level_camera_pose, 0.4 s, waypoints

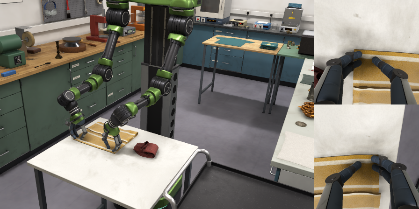R -413 901 1520, 0 100 0, -89 0 45, 22, tips 0 -21 146, 12 19 147, -12 19 147. L -209 901 1415, 0 100 0, -89 0 46, 23, tips 0 21 146, 12 -19 147, -12 -18 147. Base. Camera 1045, 2 41 91, 100 -4 0
R397725630500600500411500545022t500500500i500500500m500500500 L448725604500600500411500546023t500500500i500500500m500500500 B500500500

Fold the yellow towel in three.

R398726629500600500411500545006t500508500i500491500m500491500 L447726604500600500411500546007t500492500i500509500m500508500
